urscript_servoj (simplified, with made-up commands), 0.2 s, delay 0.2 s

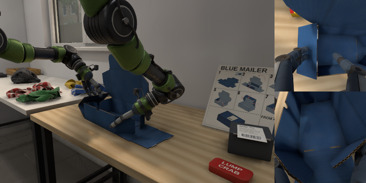R joints 0 19 42 37 -105 -15, 463 -59 36, 5 68 -73, 100 -9 -2, 126, tips 0 -93 134, 12 93 134, -12 94 136. L joints 14 -11 97 54 -86 59, 460 184 113, 39 -18 -90, -11 -98 15, 64, tips 0 42 146, 12 -38 147, -12 -40 147. Torso joints 774. Base. Camera -72 -618 330, 70 68 -21, 70 -72 1
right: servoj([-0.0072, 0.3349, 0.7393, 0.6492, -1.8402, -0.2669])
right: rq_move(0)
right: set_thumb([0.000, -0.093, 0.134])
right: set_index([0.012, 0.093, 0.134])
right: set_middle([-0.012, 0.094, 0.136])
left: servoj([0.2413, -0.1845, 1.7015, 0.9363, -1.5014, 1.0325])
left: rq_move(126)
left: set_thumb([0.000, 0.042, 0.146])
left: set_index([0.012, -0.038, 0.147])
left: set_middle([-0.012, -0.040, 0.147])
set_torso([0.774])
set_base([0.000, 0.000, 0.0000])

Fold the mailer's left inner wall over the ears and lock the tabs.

right: servoj([-0.0089, 0.3347, 0.7409, 0.6491, -1.8389, -0.2633])
right: set_thumb([0.000, -0.091, 0.135])
right: set_index([0.012, 0.089, 0.137])
left: servoj([0.2242, -0.1904, 1.6900, 0.9485, -1.4756, 1.0249])
left: rq_move(140)
left: set_thumb([0.000, 0.039, 0.145])
left: set_index([0.012, -0.036, 0.147])
left: set_middle([-0.012, -0.034, 0.146])
set_base([0.000, 0.000, -0.0003])
